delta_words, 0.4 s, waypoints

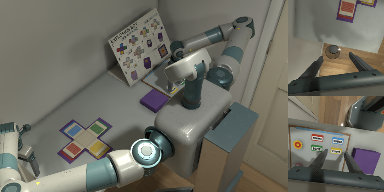R 167 1383 1379, 0 100 -1, -64 -1 -77, 70. L -518 1311 800, 0 100 0, 94 0 -34, 110. Base. Camera 1431, 0 73 68, 100 0 0

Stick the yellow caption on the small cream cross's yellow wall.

R left 3 down 29 away 1 cw 1 L right 0 B500500500
